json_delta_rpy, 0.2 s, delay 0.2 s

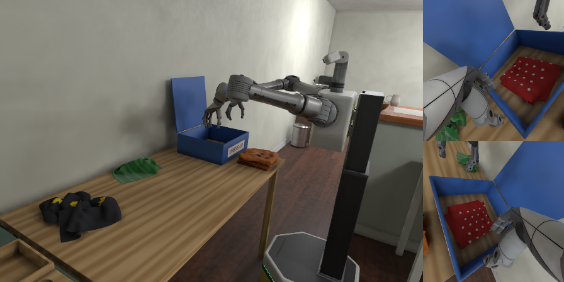R 654 -139 1006, -14 -9 -99, 82 55 -17, 64, tips 12 11 134, 25 91 136, 6 91 135, -11 92 132. L 662 157 1003, -14 5 -99, -94 32 15, 65, tips 12 -10 134, 25 -91 135, 6 -92 135, -12 -92 132. Base. Camera -93 1580 1426, 45 -84 -31, -87 -49 7

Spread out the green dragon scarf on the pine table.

{"right": {"position": {"x": -2.0, "y": -13.2, "z": 1.6}, "rotation": {"roll": -0.2, "pitch": 0.0, "yaw": -4.7}}, "left": {"position": {"x": -4.5, "y": 9.5, "z": 2.2}, "rotation": {"roll": 0.1, "pitch": 0.3, "yaw": 0.5}}}
